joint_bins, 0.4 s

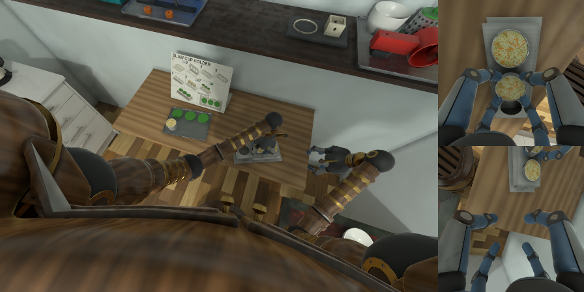R joints -4 -1 39 115 27 -108 2, 516 -402 1001, 29 31 -91, 87 -48 11, 84, tips 0 -52 179, 52 0 179, 0 52 178, -52 0 179. L joints -10 22 -37 82 13 -100 110, 559 -116 916, 0 1 -100, -47 -88 -1, 60, tips 0 39 179, 40 0 178, 0 -41 179, -40 0 178. Torso joints 599. Camera 95 12 1822, 42 11 -90, 24 -97 0

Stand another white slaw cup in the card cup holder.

128 128 128 128 128 128 128 111 128 128 128 128 128 128 128 128 128 128 128 128 127 128 128 123 128 132 128 59 128 134 131 135 128 131 128 119 132 119 128 132 128
